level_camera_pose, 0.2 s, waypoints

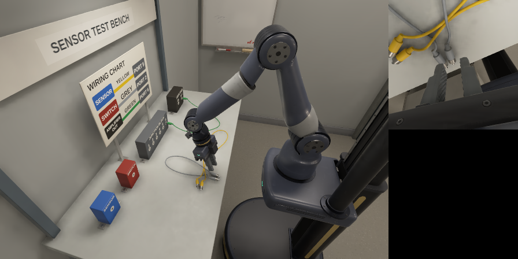R 64 648 544, 31 94 -16, 47 -1 88, 22. Base. Camera 1583, -1 64 77, 100 2 0
R516662386531594484547499588022 B500500500

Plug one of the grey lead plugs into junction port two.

R518669386531594485545499589022
